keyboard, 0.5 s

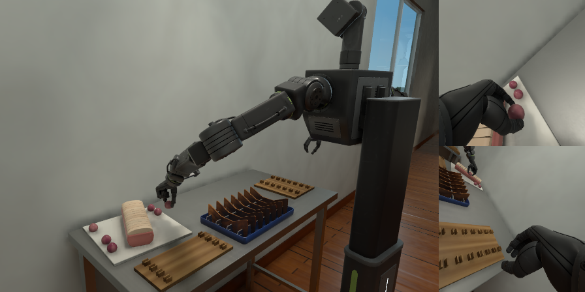R 502 380 1546, -26 97 3, -96 -26 14, 15, tips 13 26 105, 18 54 105, 4 53 105, -11 54 102, -24 55 91. L -190 479 1065, 0 100 0, 73 0 -69, 16, tips 12 -19 104, 13 -59 106, 5 -37 55, -9 -34 49, -18 -34 45. Base. Camera 572, 0 23 97, 100 -2 0

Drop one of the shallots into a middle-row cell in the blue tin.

R> x1 L> d22 r20 w9 e1 x15 middle 0 -1 -1 ring 0 -1 -1 little 0 -1 -1
